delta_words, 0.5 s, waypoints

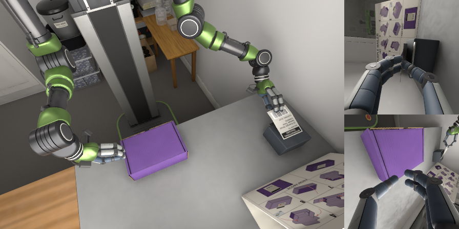R -239 597 234, 67 72 18, 70 -69 19, 13, tips 0 -16 145, 12 14 147, -12 14 146. L 386 644 434, 20 11 -97, -2 99 10, 0, tips 0 7 145, 12 -6 146, -12 -6 146. Base. Camera 753, -7 83 56, 100 8 0

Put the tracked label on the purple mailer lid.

R near 1 open 1t500500500i500501500m500500500 L left 54 up 62 near 17 tipaway 4 cw 2 tipleft 1t500494497i500506497m500505497 B500500500
